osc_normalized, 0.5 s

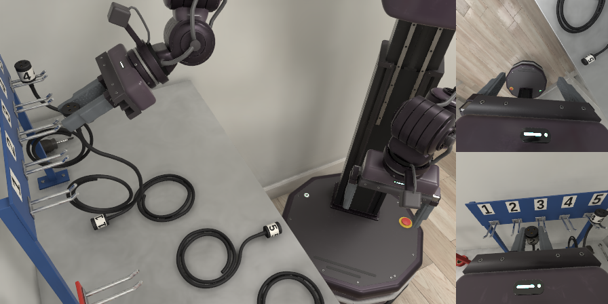R 589 -522 333, 65 -66 -37, -71 -70 0, 25. L 442 -34 131, 0 0 -100, 0 -100 0, 110. Camera 929 -151 728, -64 -23 -73, -34 94 0

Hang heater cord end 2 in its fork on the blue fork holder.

[0.175, 0.180, -0.005, 0.000, 0.000, 0.001, 1.00, 0.000, 0.001, 0.001, 0.000, 0.000, 0.001, -1.00]
